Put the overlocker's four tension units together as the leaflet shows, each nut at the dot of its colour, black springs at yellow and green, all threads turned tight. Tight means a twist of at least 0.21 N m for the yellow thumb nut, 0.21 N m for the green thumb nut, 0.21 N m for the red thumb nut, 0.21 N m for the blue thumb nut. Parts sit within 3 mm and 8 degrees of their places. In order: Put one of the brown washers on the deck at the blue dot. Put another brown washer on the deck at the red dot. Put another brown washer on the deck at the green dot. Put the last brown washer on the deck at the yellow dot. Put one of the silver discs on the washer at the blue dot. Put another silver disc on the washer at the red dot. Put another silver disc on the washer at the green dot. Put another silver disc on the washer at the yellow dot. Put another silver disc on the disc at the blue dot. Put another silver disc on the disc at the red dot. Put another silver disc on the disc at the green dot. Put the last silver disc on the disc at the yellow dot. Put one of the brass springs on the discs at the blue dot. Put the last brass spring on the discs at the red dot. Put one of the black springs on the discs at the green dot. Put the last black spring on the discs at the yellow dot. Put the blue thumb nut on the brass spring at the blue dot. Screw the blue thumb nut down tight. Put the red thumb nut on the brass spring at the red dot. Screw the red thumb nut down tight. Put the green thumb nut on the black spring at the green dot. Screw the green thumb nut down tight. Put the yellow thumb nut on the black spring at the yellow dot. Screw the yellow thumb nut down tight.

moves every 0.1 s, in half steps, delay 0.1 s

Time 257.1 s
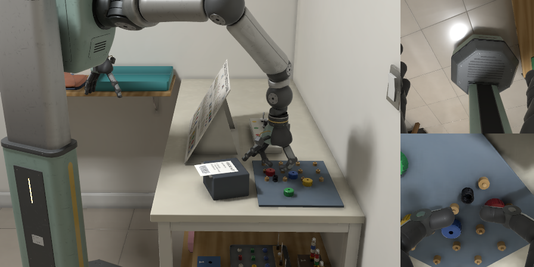C523 R554671591500600500426500567024t500478629i523602629m500520631r477602629e511544560 L396656747500600500590500456126t500576645i523426647m500426647r477426647e331550754

hold
R496510500
R494522502
R496526504
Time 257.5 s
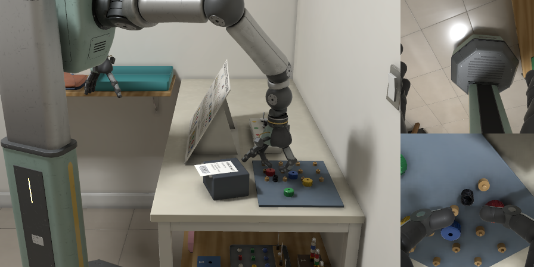C523 R554672590500600500426500567024t500478629i523602629m500520631r477602629e511545560 L396656747500600500590500456126t500576645i523426647m500426647r477426647e331550754

R496524500
R498516498
R498510498
R498504500
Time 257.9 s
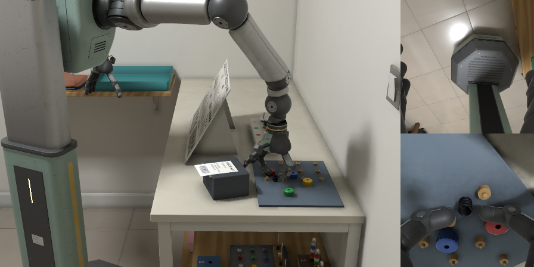C523 R554678591500600500426500567024t500478629i523602629m500520631r477602629e514547562 L396656747500600500590500456126t500576645i523426647m500426647r477426647e331550754

R496502500
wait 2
Rt500502500m500498500
Rt500505500m500495500
Rt500505500m500495500
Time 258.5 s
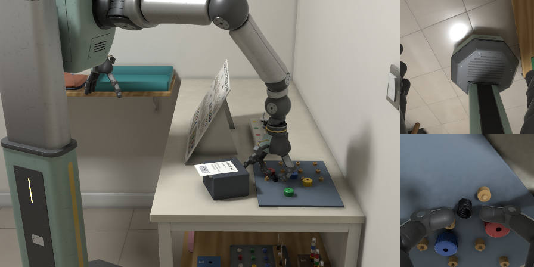C523 R553679591500600500426500567024t500478629i523602629m500520631r477602629e514547563 L396656747500600500590500456126t500576645i523426647m500426647r477426647e331550754

Rt500504500m500495500
Rt500503500m500495500
Rt500503500m500495500
Rt500503500m500495500
